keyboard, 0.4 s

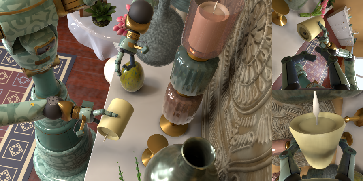R -18 696 386, 98 6 -18, -5 100 5, 62, tips 0 -35 96, 0 37 97. L -6 607 489, -29 64 -71, -70 -65 -30, 0, tips 0 0 96, 0 -7 72. Camera 902, 5 81 58, 100 -6 0

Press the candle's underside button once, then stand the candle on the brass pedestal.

R> d40 r5 s6 k32 q2 j10 x15 L> d9 r15 w11
